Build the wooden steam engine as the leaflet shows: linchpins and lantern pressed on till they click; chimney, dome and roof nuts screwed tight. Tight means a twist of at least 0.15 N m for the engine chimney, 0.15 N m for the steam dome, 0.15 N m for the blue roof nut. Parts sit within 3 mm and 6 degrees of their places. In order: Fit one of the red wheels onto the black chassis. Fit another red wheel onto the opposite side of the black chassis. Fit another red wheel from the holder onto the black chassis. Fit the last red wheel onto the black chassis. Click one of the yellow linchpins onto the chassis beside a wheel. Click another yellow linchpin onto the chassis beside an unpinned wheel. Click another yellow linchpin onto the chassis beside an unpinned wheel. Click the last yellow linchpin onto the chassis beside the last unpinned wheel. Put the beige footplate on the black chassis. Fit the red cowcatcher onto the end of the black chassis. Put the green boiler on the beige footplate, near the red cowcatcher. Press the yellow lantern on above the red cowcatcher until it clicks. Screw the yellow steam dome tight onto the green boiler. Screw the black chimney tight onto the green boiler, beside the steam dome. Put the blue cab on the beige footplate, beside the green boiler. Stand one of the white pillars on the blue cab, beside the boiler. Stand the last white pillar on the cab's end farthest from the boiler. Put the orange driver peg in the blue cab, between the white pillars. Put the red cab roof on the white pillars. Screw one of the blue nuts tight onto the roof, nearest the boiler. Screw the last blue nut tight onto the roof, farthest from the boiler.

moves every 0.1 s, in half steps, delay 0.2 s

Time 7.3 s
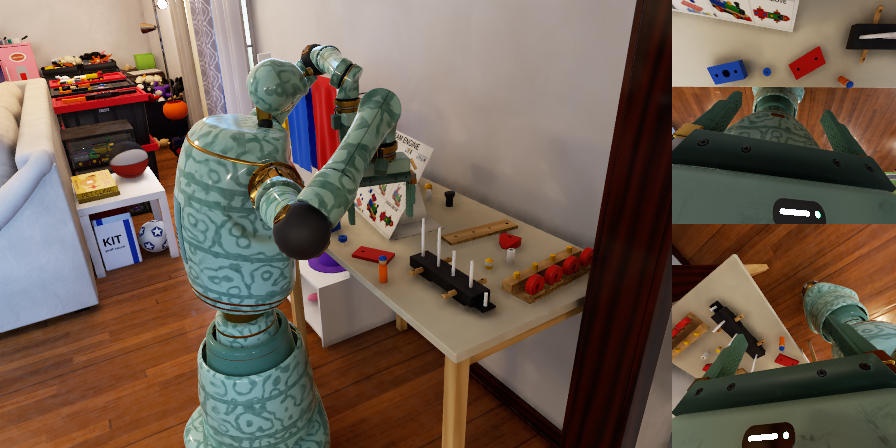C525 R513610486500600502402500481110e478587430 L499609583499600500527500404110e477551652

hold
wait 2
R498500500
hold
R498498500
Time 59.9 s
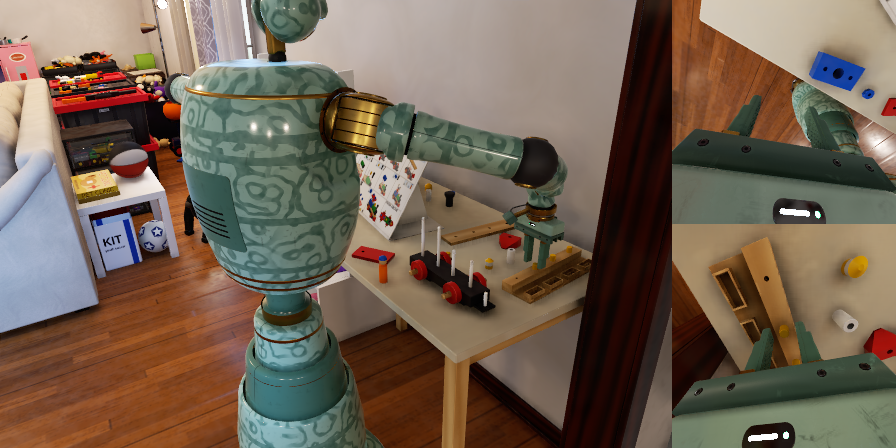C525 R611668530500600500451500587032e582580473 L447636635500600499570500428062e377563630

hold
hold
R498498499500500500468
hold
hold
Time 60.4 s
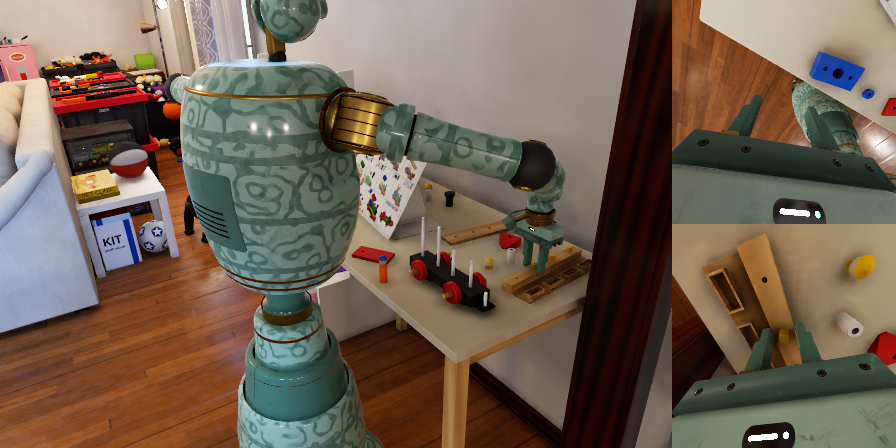C525 R611671530500600500451500587032e581581474 L447636635500600499570500428062e377563630

hold
hold
hold
R500470500
R498438499
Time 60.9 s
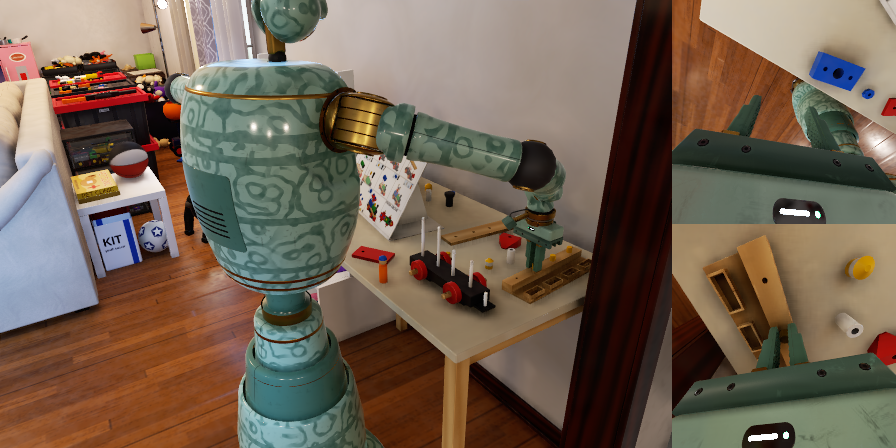C525 R611671530500600500451500587013e581581474 L447636635500600499570500428062e377563630

R480428497
R458430495500498500500
R431434490499496502500
R407438487499494502500
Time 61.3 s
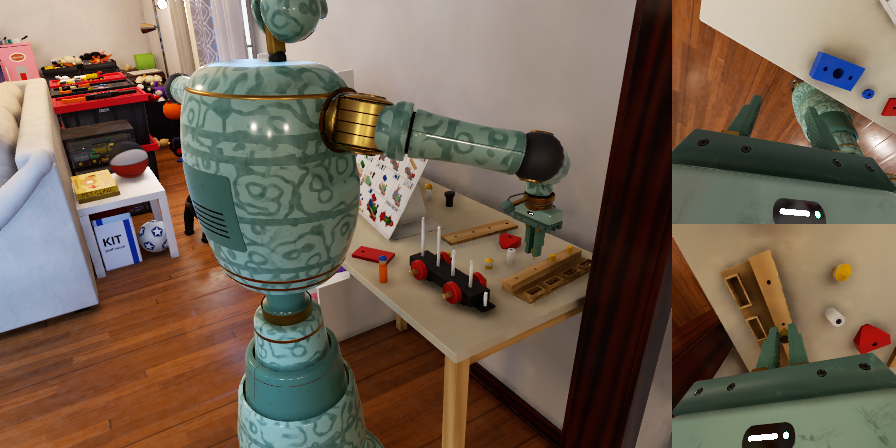C525 R608658530500600500451500587013e582576469 L447636635500600499570500428062e377563630

R389446486500494504500
R381454483500494504500
R378464484498494503500
R376472484497494505500
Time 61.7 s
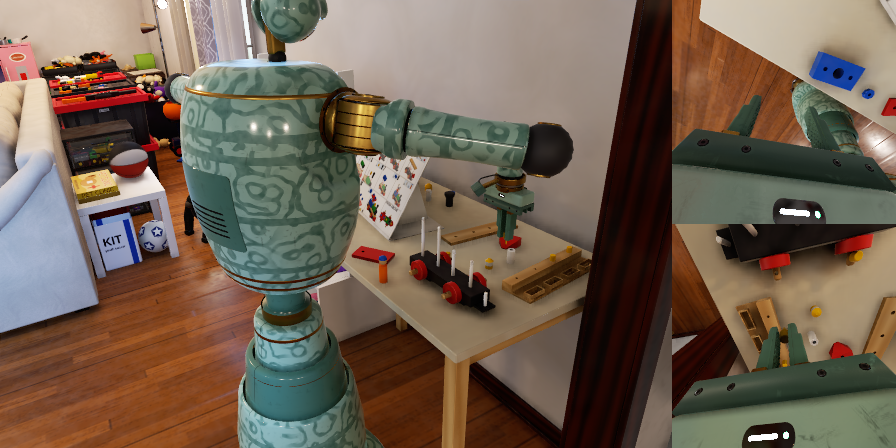C525 R588645527500600500447500585012e581569459 L447636635500600499570500428062e377563630

R375482486
R377496490498498503500
R391520501499500502500
R411542515500504500500e508538559
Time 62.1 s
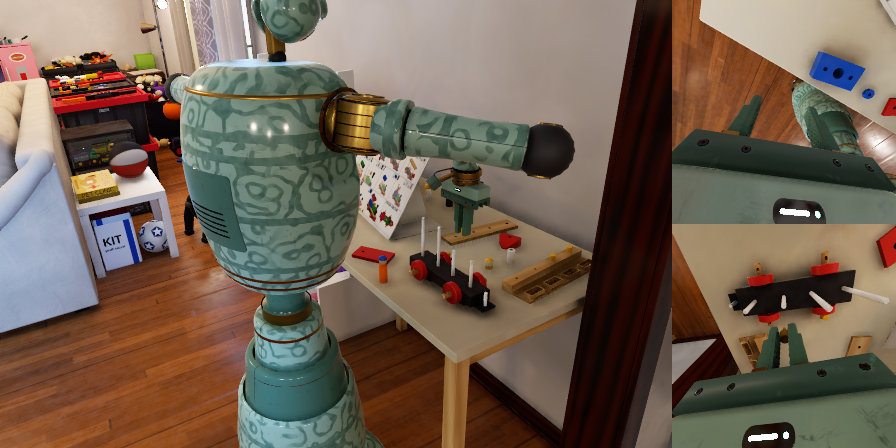C525 R561640524499600499445500583012e580569455 L447636635500600499570500428062e377563630

R420562531502508501500e503552575
R428574540503510499500e496564582
R445564536504508498500
R463544526504506498500
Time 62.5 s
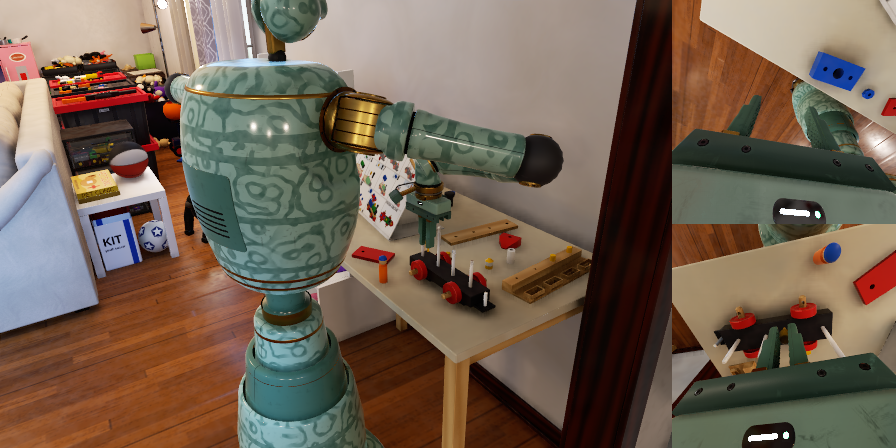C525 R541651529499600499448500586012e582577468 L447636635500600499570500428062e377562630

R480522513
R493506503500502500500
R500500500
hold
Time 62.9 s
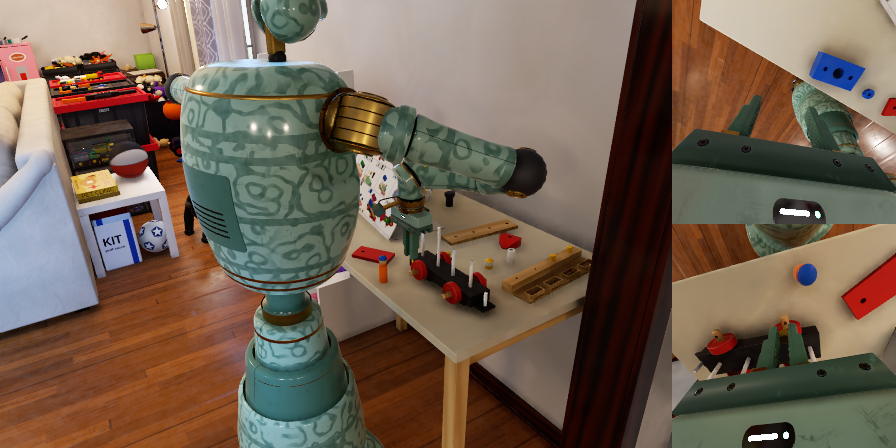C525 R534659533500600501452499588012e580587479 L447636635500600499570500428062e377563630

hold
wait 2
R503512499
R504524500
R503524502
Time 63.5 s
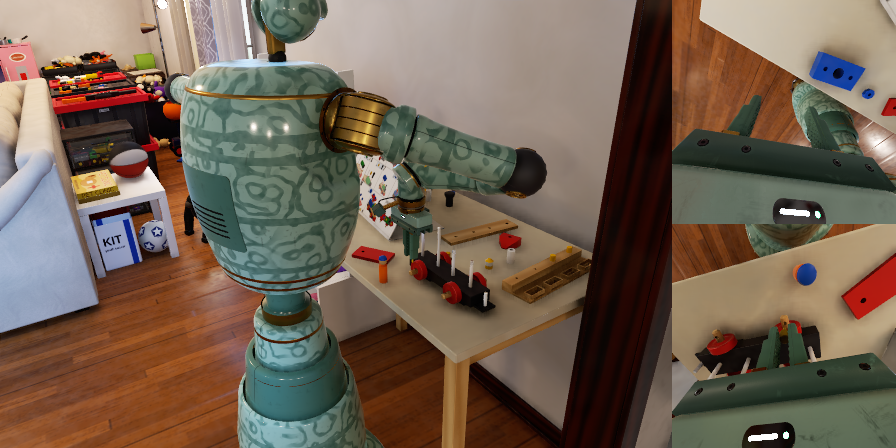C525 R534659533500600500452500588012e580587479 L447636635500600499570500428062e377563630

R503520502
R502516501
R500514500
hold
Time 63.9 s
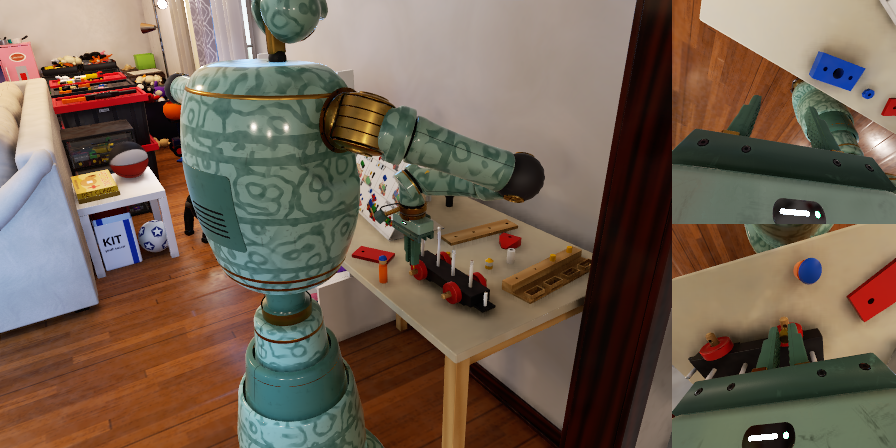C525 R535664534500600500452500588012e579589479 L447636635500600499570500428062e377563630

R501502498
hold
hold
R501510498
R501520498
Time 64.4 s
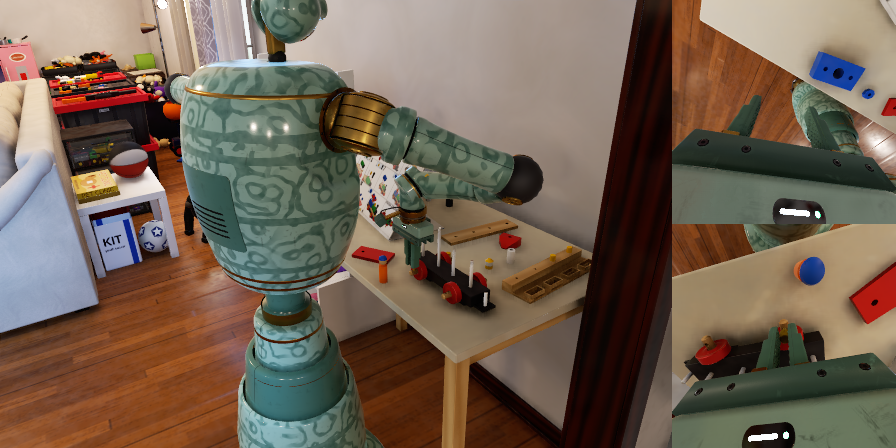C525 R535666534500600501452499588012e578590479 L447636635500600499570500428062e377563630

R500522500
R500518500
hold
hold
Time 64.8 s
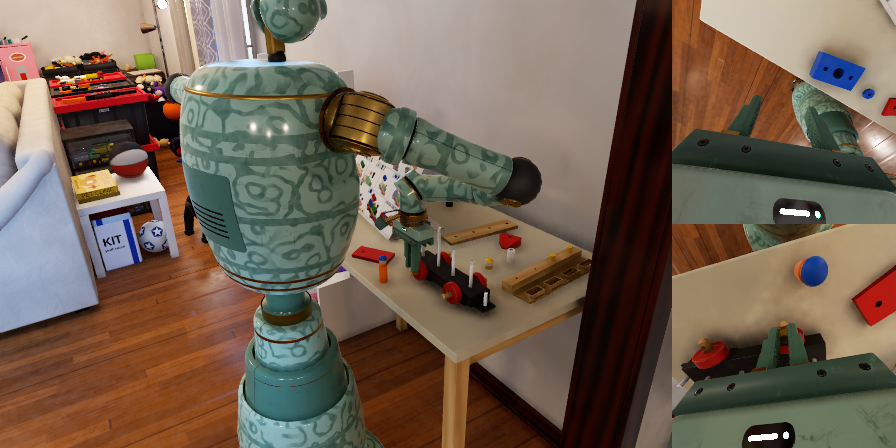C525 R535668534500600500452500588012e578591479 L447636635500600499570500428062e377563630

R501502498
R501498498
R500496500
hold
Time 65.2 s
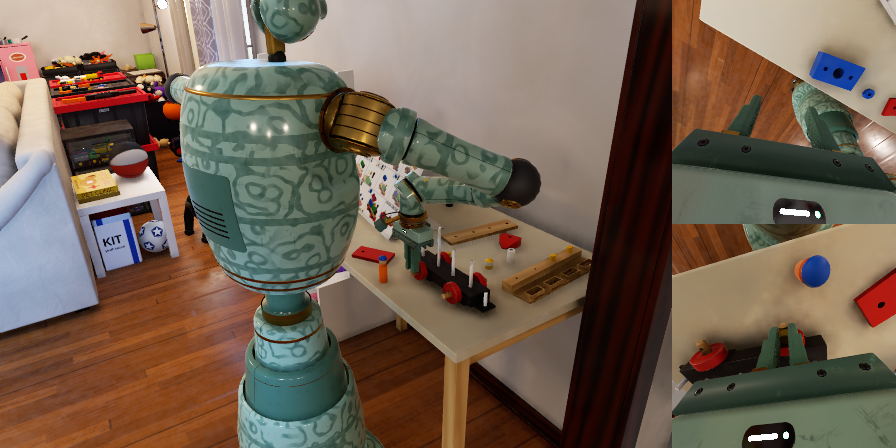C525 R535669534500600500452499588012e578592479 L447636635500600499570500428062e377563630

hold
R500498500
hold
hold
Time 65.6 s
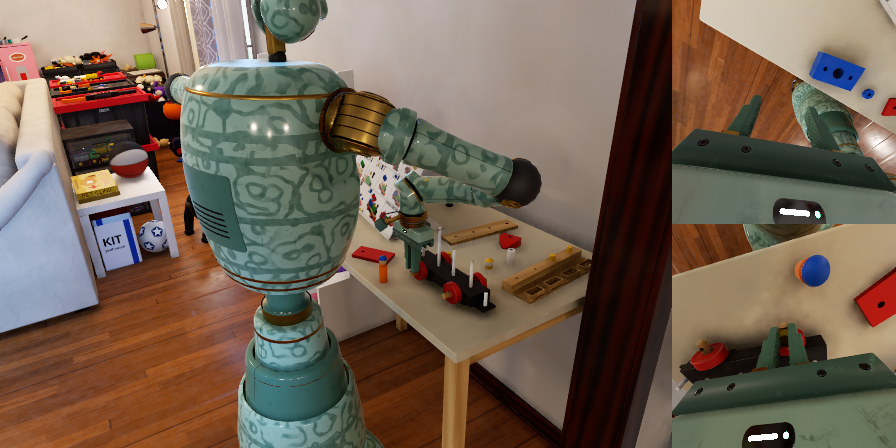C525 R535669534500600500452500588012e578592479 L447636635500600499570500428062e377563630

R500500500500500500513
hold
hold
hold
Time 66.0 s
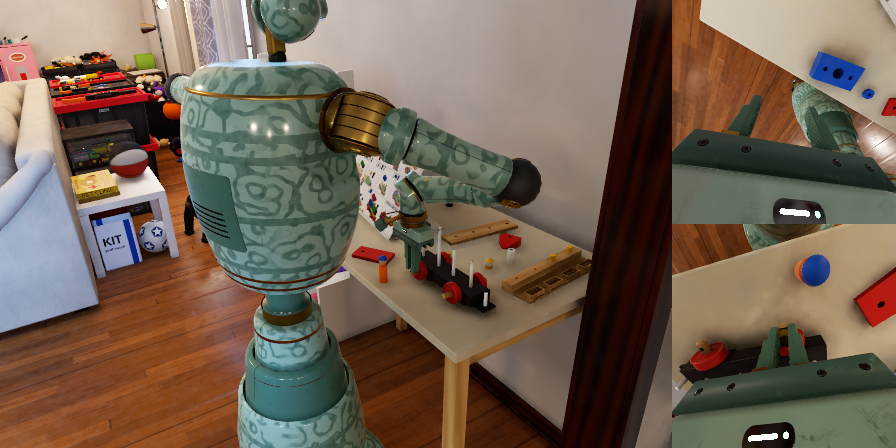C525 R535669534500600500452500588014e578592479 L447636635500600499570500428062e377563630

hold
R499470497
R502436497500500500506
R515408495500498500500
R530392490499494502500
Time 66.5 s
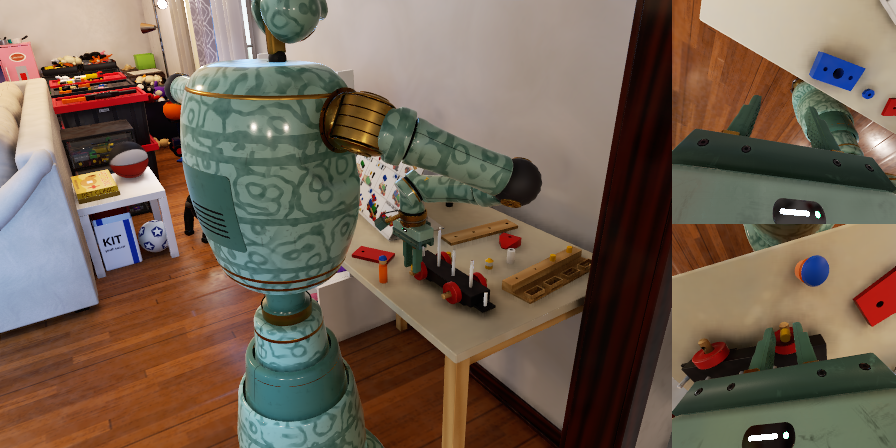C525 R535666534500600500452500588025e578591479 L447636635500600499570500428062e377563630

R550392488498490503500
R566402489496488502500
R580428496497486501500e506436457
R592458503499484502500e500450465
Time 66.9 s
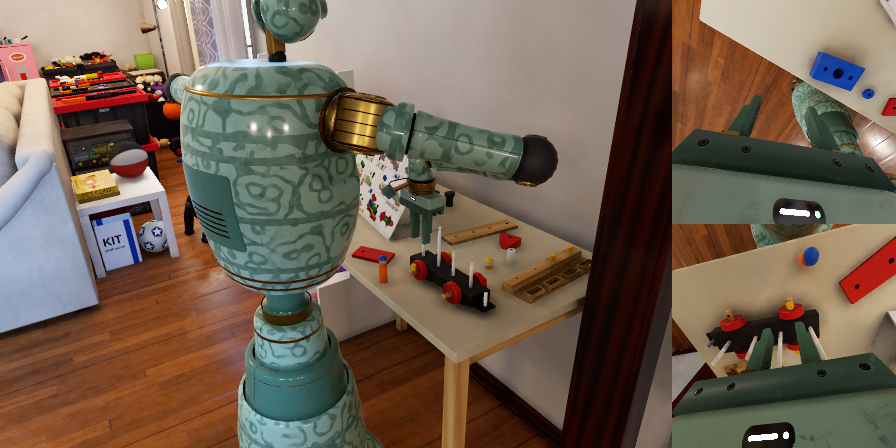C525 R542645532499600500448499586031e582577472 L447636635500600499570500428062e377563630

R605490509499482502500e499474471
R614512509500482500500
R619528513498482499500
R618540514498482499500
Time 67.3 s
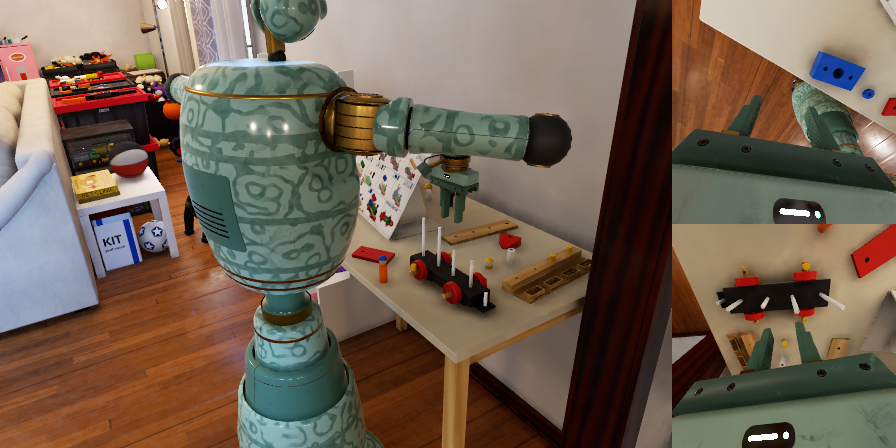C525 R562635533498600499438499579031e583567464 L447636635500600499570500428062e377563630

R615548512501482498500
R615550512502482497500
R614552514502482497500
R612554513502480497500
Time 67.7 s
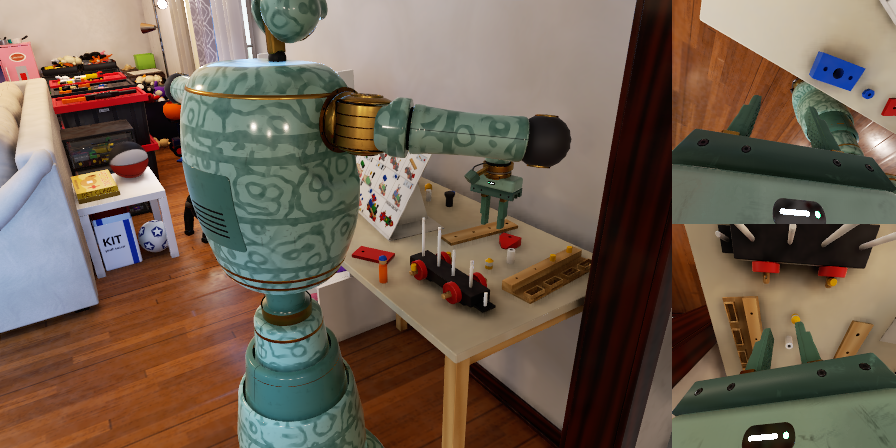C525 R588643536497600498428499569031e583568467 L447636635500600499570500428062e377563630

R613554511502480497500
R607552510502484497500
R583540507503488495500
R556528504503490495500
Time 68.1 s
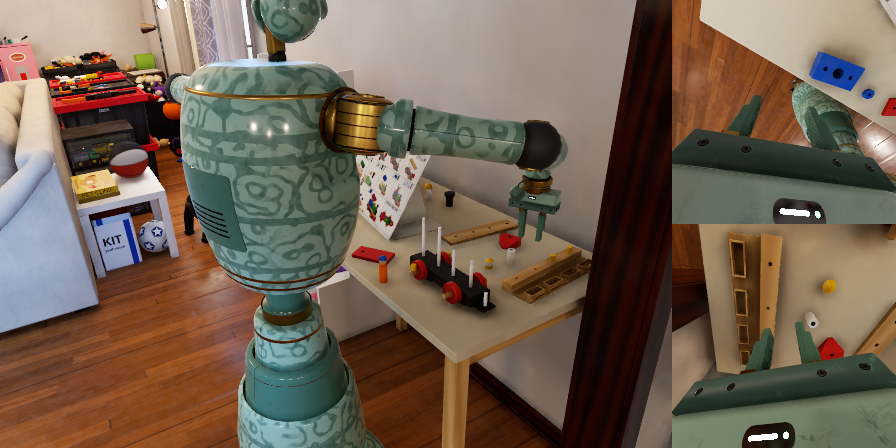C525 R613654538498600499419499558031e583574478 L447636635500600499570500428062e377563630

R529514502
R509504501499498497500
hold
hold
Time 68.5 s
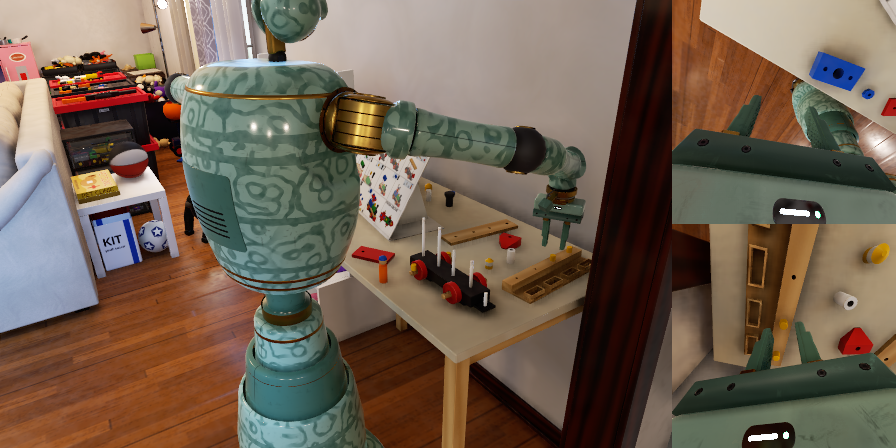C525 R626661539499600500415499552031e582579489 L447636635500600499570500428062e377563630

hold
hold
hold
R498516499
R500530500
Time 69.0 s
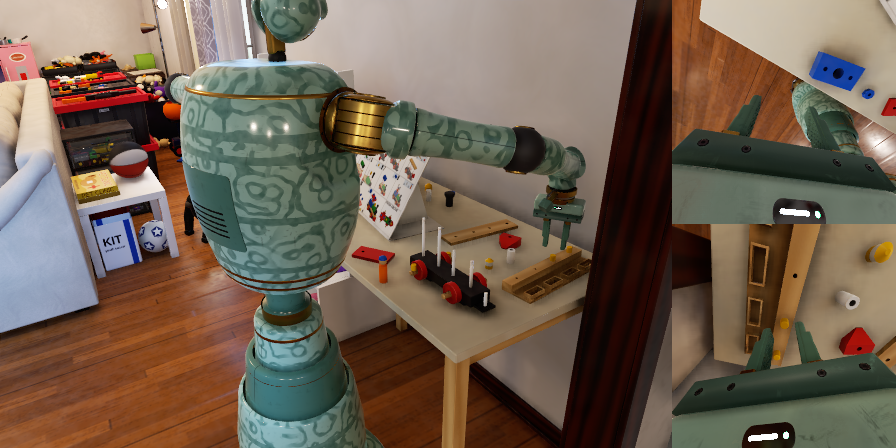C525 R626661539500600500414500552031e582579489 L447636635500600499570500428062e377563630

R500532500
R500526500
R498524499
R498522499
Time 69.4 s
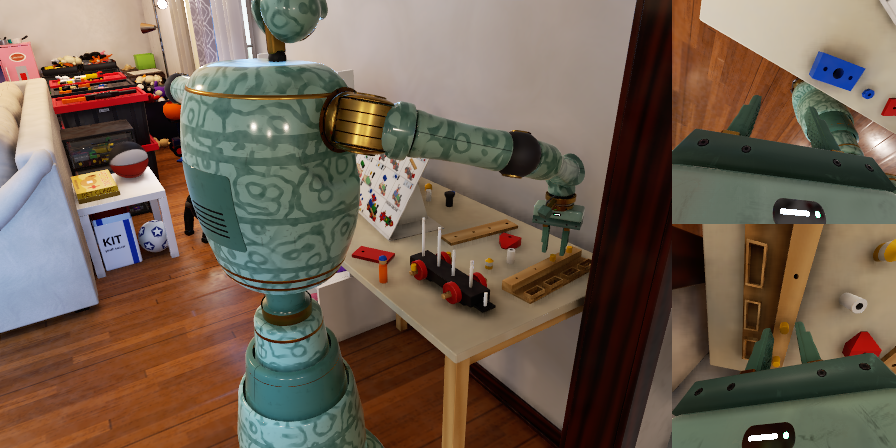C525 R626666539500600500414500552031e580582491 L447636635500600499570500428062e377563630

R500514500
hold
hold
R498498499500500500468
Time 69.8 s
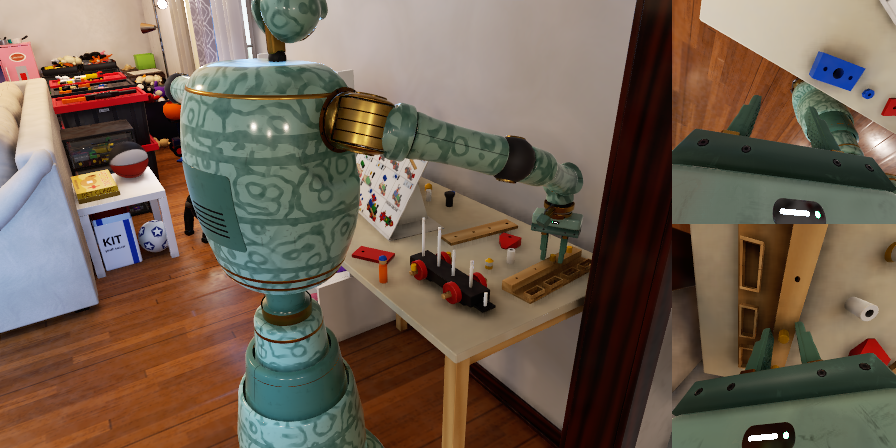C525 R626671539500600500414500552031e579585494 L447636635500600499570500428062e377563630

hold
hold
hold
hold
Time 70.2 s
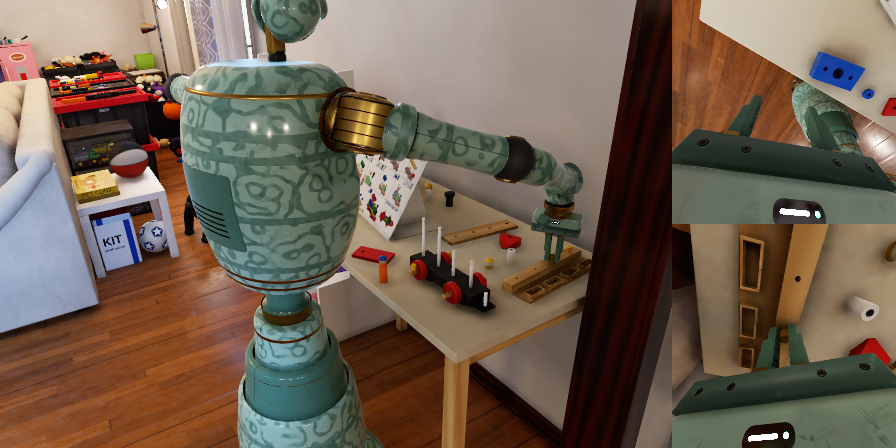C525 R626671539500600500414500552013e579585494 L447636635500600499570500428062e377563630

hold
R500468500
R498438499500494500500
R480432497496474502500
R460440496493450503500
R447458491492426502500
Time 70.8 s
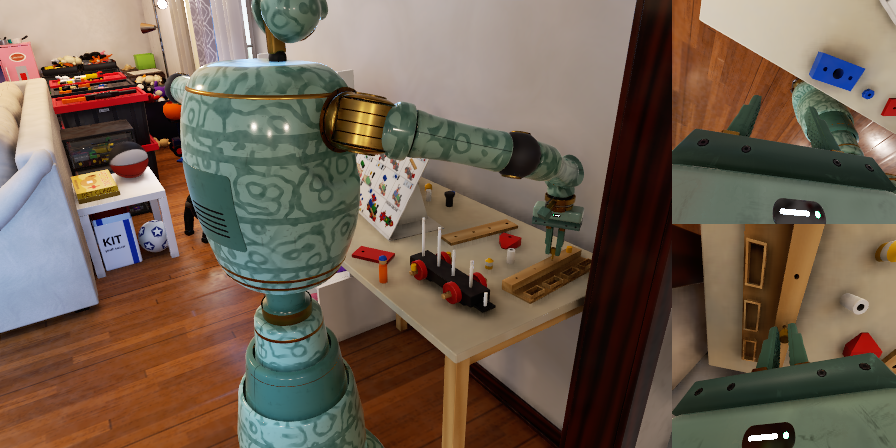C525 R626664540500600500414500550012e581580490 L447636635500600499570500428062e377563630

R437478484493410503500
R434490478496406502500
R436494474499404502500
R437498473499402502500
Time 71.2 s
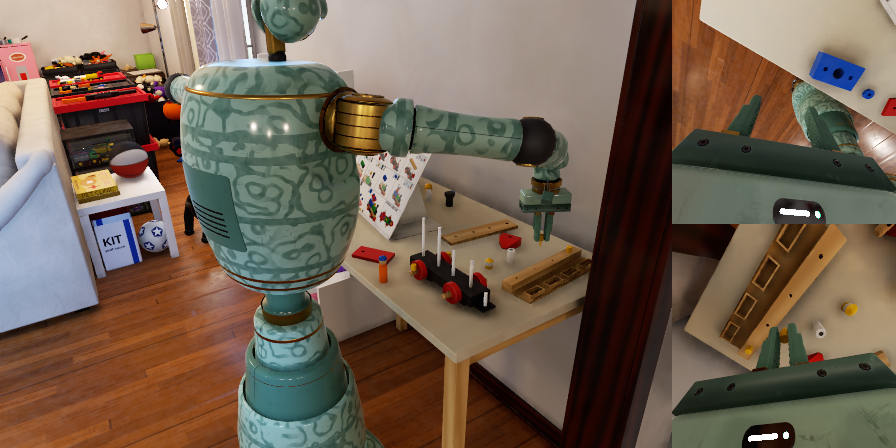C525 R615655538501600495400501500012e584572481 L447636635500600499570500428062e377563630

R438502471501402503500
R439504469501404503500
R439506469501402503500
R439508469500404504500
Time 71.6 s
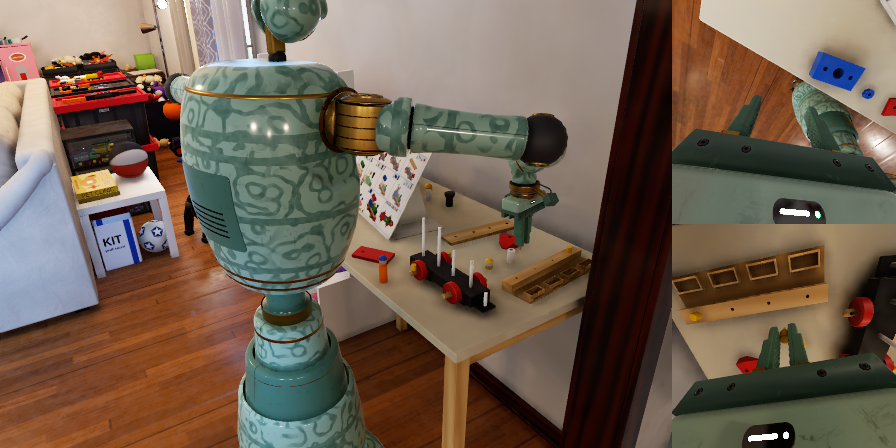C525 R602654532504600497426501433012e583568470 L447636635500600499570500428062e377563630

R442510469500404504500e495488474
R442516469500406504500
R445516471500412504500
R456514475498428503500
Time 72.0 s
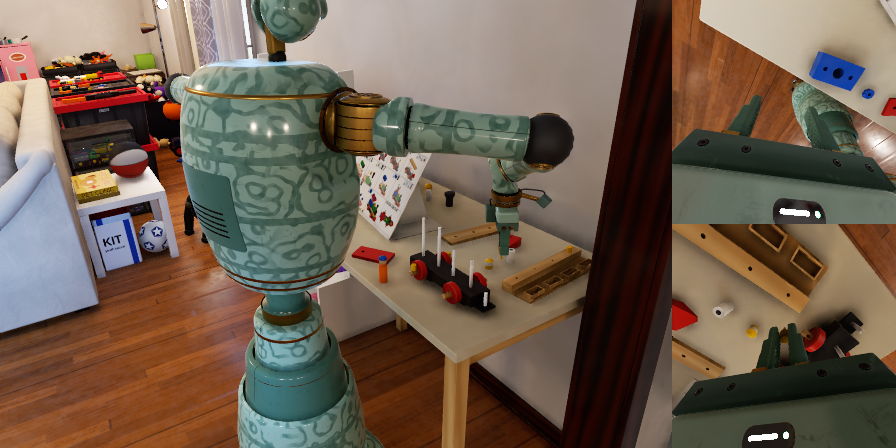C525 R589656525503600500492501400012e582566461 L447636635500600499570500428062e377563630

R470510484499450502500
R485506493499474502500
hold
hold
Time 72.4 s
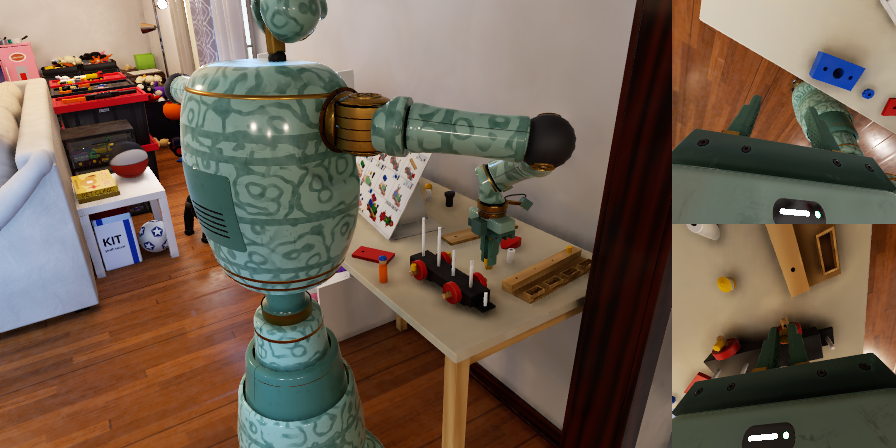C525 R579659520501600501545500411012e581566458 L447636635500600499570500428062e377563630

hold
hold
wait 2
R497512498
R494524499
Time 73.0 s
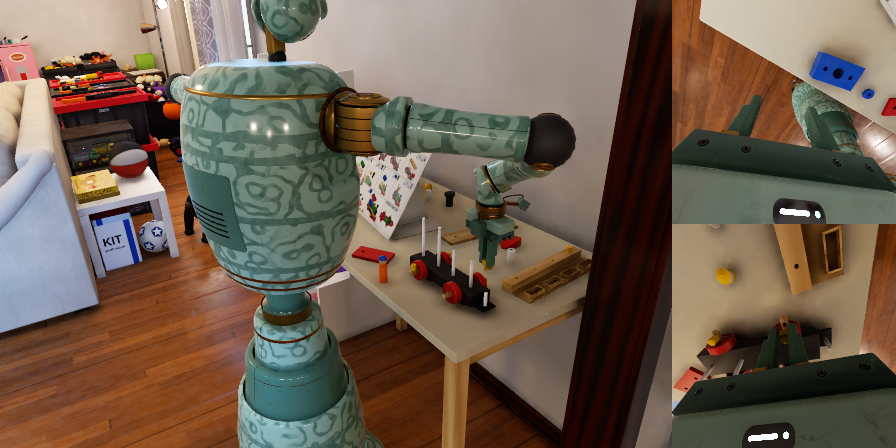C525 R579659520500600501548500412012e581566458 L447636635500600499570500428062e377563630

R494524499
R497518498
R498516499
R498514499501500498500
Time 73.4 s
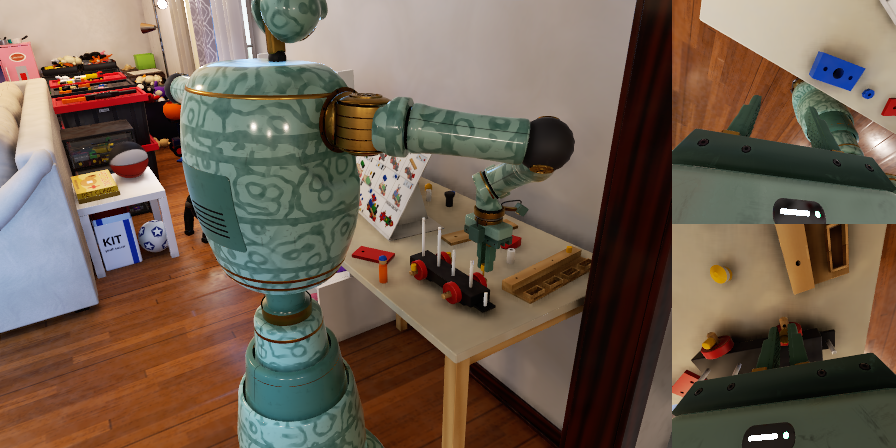C525 R578663520500600500548500412012e582567459 L447636635500600499570500428062e377563630

hold
R500502500
hold
hold
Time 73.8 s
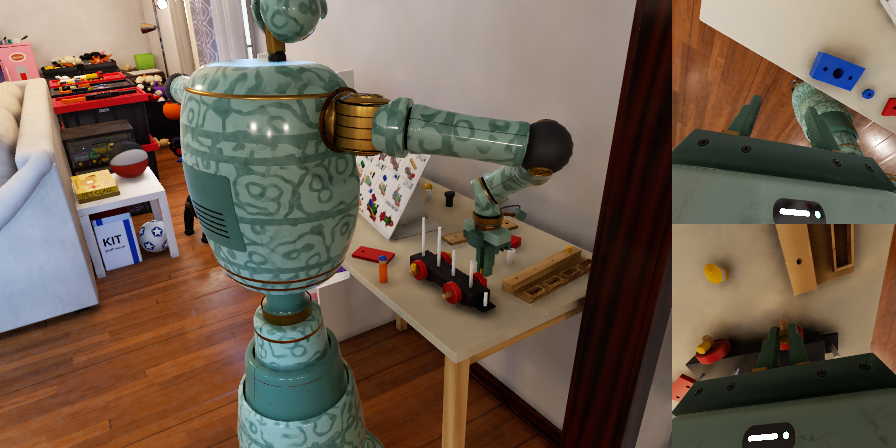C525 R577666520501600501548500412012e582569460 L447636635500600499570500428062e377563630

R500510500
R500520500
R501522498
R501518498
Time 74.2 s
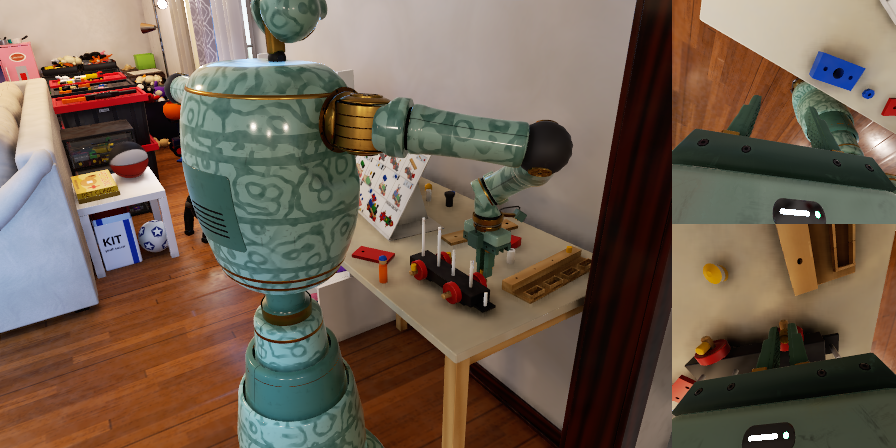C525 R577667520501600501548500412012e582569461 L447636635500600499570500428062e377563630

hold
hold
R501502498
R501498498
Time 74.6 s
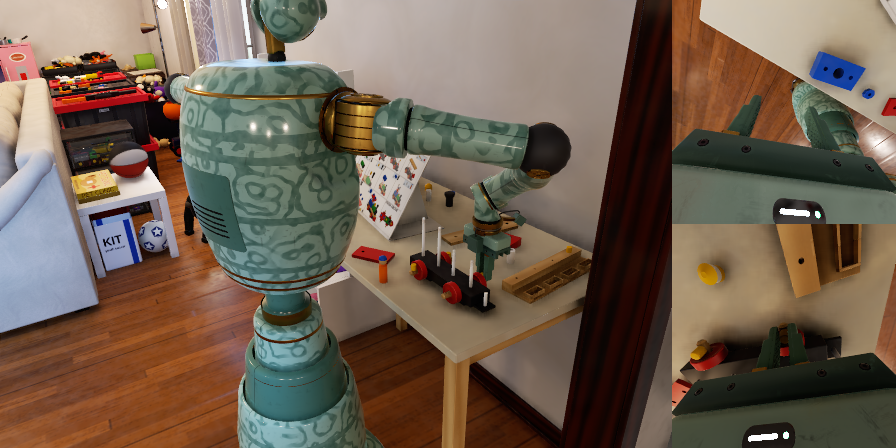C525 R577669520501600501548500412012e582571462 L447636635500600499570500428062e377563630

hold
R500498500
hold
hold
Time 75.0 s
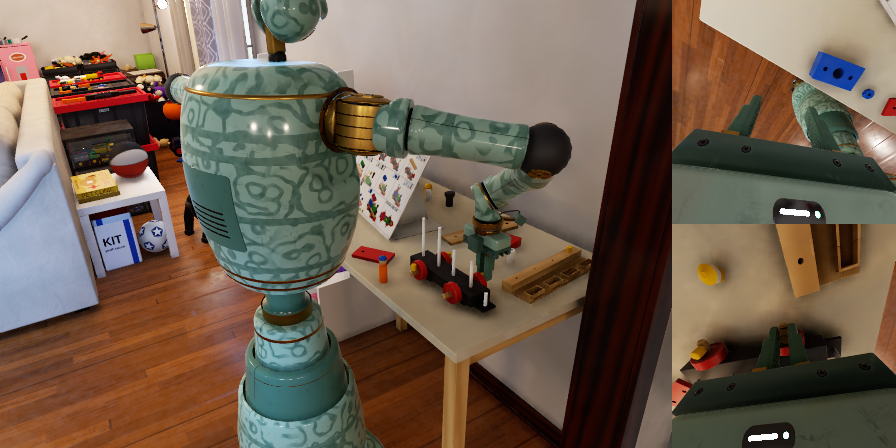C525 R577669520501600501548500412012e582570461 L447636635500600499570500428062e377563630

hold
R500498500500500500513
R500500500
hold
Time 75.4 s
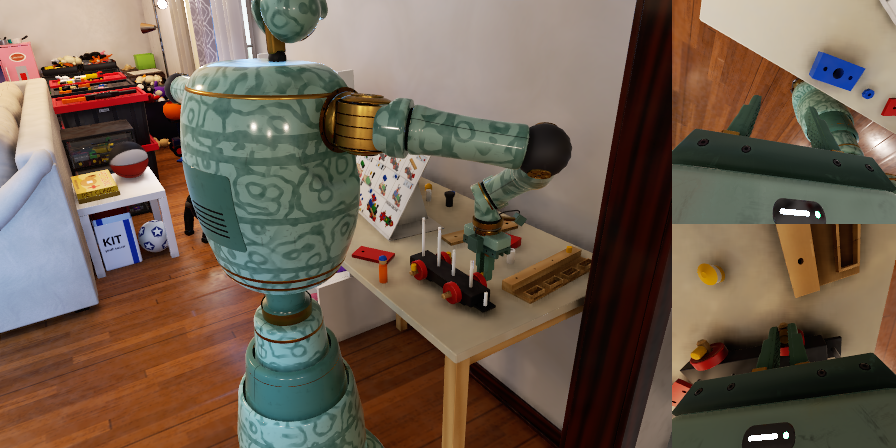C525 R577669520501600501548500412015e582570461 L447636635500600499570500428062e377563630

hold
hold
R499470497
R502442497500500500506
R519440488
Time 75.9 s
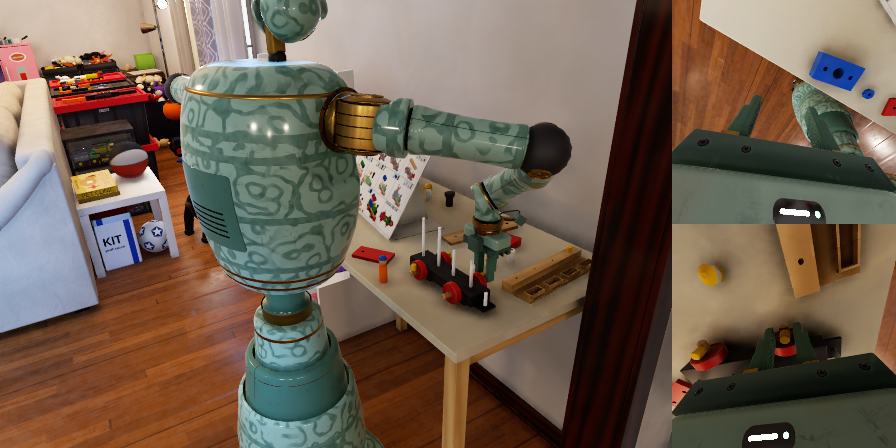C525 R578669520501600501548500412025e582570462 L447636635500600499570500428062e377563630

R536448480
R545458476
R541468479
R523482489
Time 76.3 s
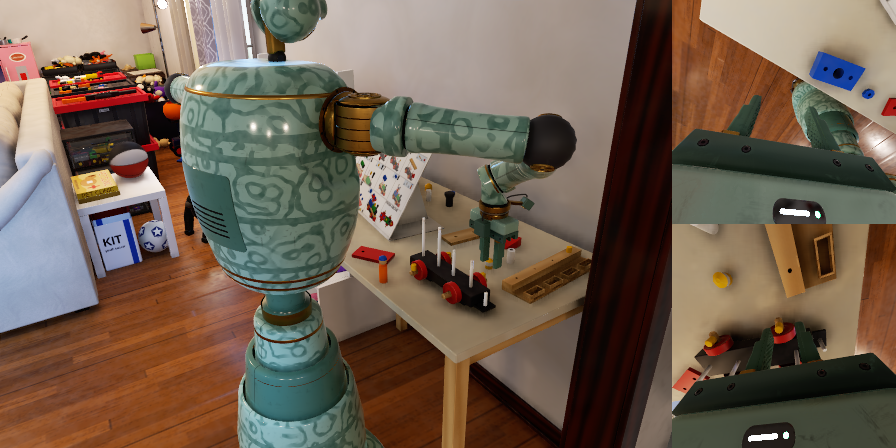C525 R582657517501600501548501412031e580565454 L447636635500600499570500428062e377563630

R508494495
hold
hold
B500500501
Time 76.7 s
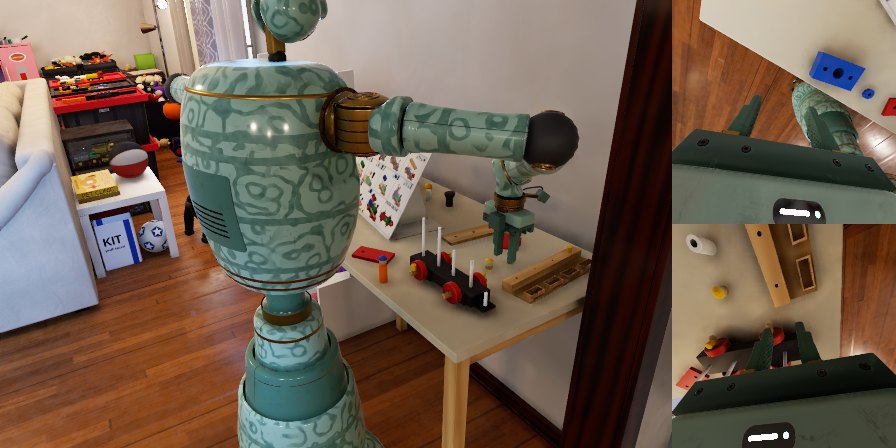C525 R587653514501600501548500412031e579563451 L447636635500600499570500428062e377563630

B504504508
B510511522
B516518536
B520523546
B523526552
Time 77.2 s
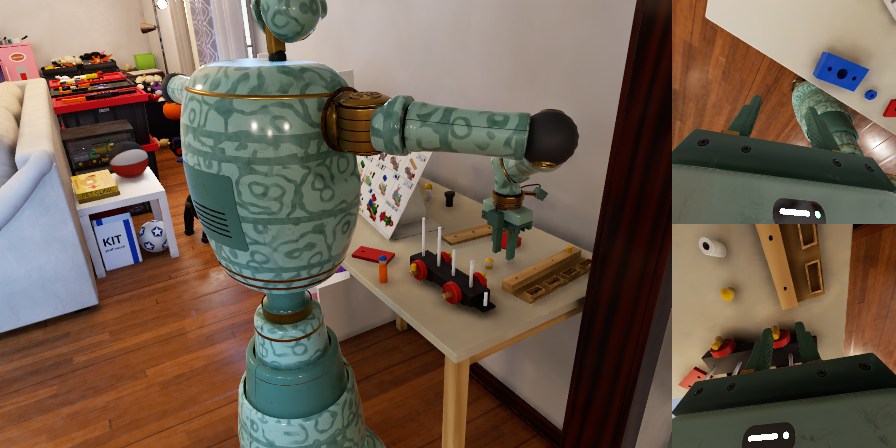C525 R587653521501600501551501414031e581563458 L443635637500600500572500431062e373563631

B523525551
B521523546
B516519537
B510512524
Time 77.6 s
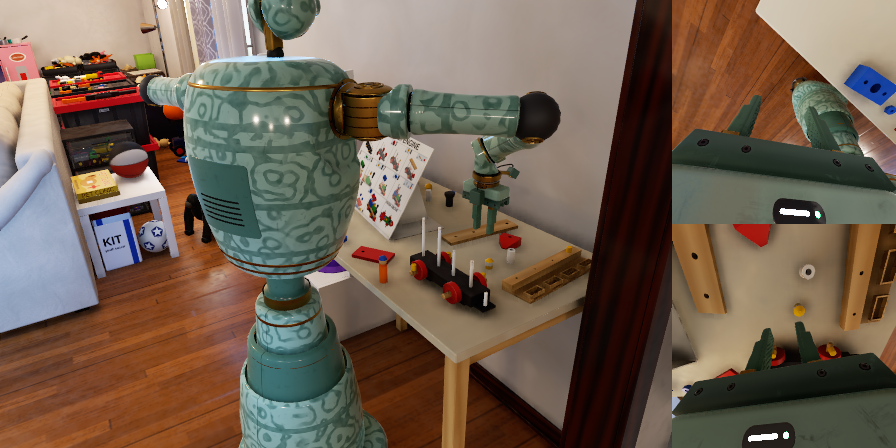C525 R583653556501600501563500423031e587563492 L424636650500600499582500442062e355563631

hold
hold
hold
hold
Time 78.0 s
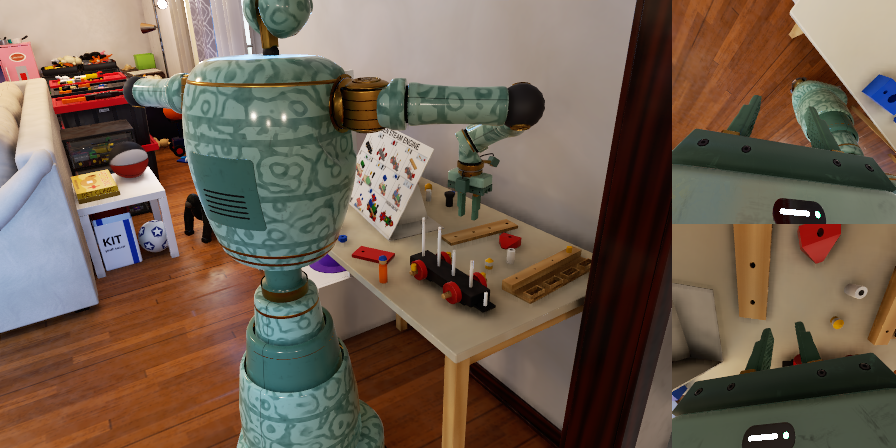C525 R579653573501600501569500428031e588563509 L413636654500600499586499449062e346563631

hold
hold
hold
R520502492500522500500
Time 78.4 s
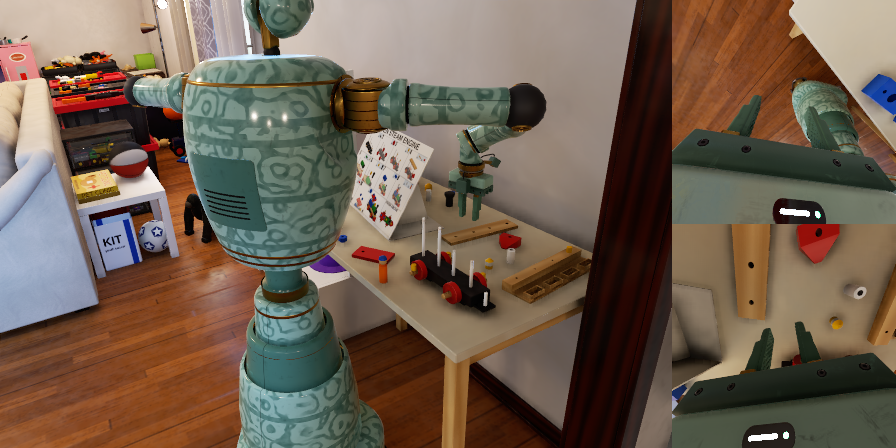C525 R579653573501600501569500427031e588563509 L413636654500600499586500449062e346563631

R540504484500544500500
R560506476500564500500
R573508469500580500500
R579508467500586500500
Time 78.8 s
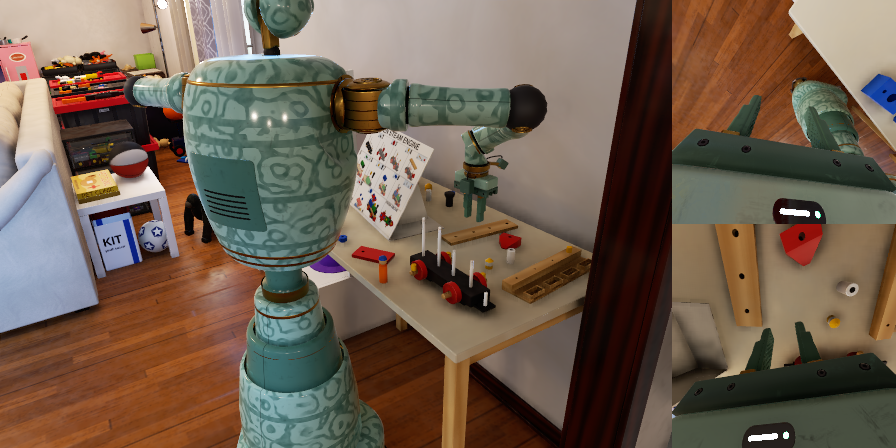C525 R584653571501600501556500417031e587563507 L413636654500600499586500449062e346563631

R580508468500588500500
R581508470500588500500
R580508468500588500500
R579508469500586500500
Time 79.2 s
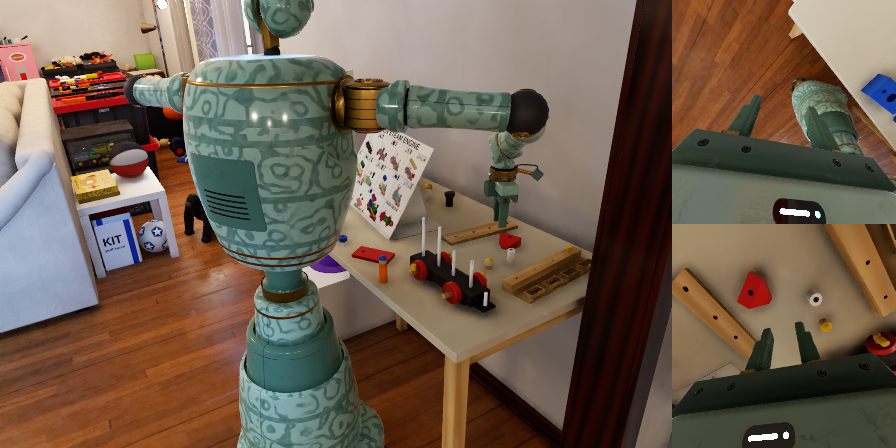C525 R601655564500600500495500400031e587564502 L413636654500600499586500449062e347563631

R580508471501586499500
R580510468499588499500
R580512468499586499500e504508527
R579512472501584499500
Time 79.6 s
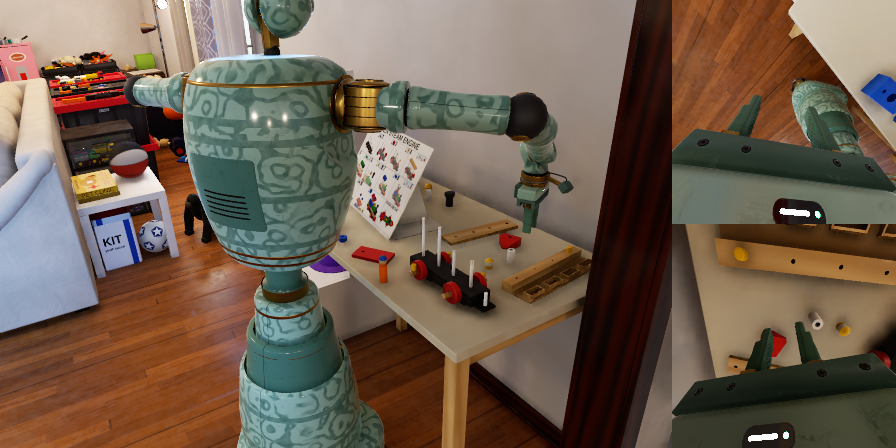C525 R619657557500600500433500426031e587566503 L413636654500600499586500449062e346563631

R573512472501580499500
R557510476499562499500
R540508484499542499500
R519504493499520499500
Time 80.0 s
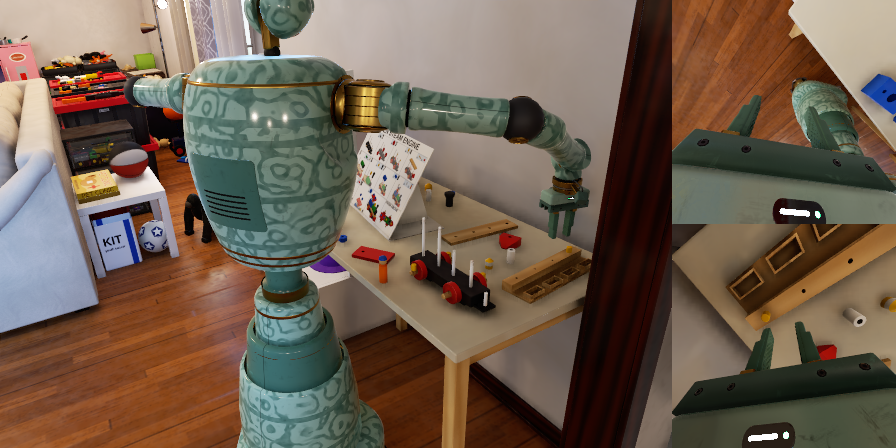C525 R636660551499600500402499482031e587570510 L413636654500600499586500449062e346563631

hold
hold
R501498499501500499500
hold
